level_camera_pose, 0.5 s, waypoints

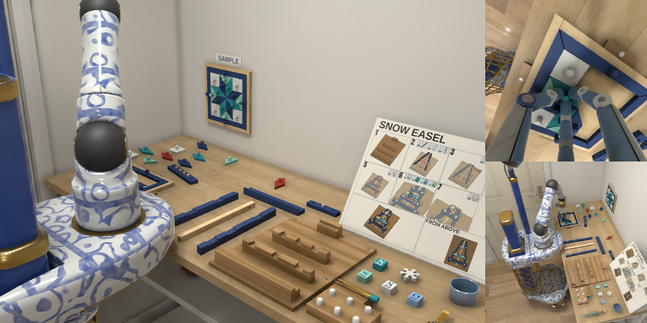R -397 666 1508, -1 100 2, 68 -1 73, 10, tips 0 -14 146, 12 6 147, -11 6 146. Base. Camera 696, 0 37 93, 100 0 0
R401667627499600502568499573010t500500500i500500500m500500500 B500500500

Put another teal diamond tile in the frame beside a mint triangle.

R402661627499600502568499573035t500489500i510506500m489507500
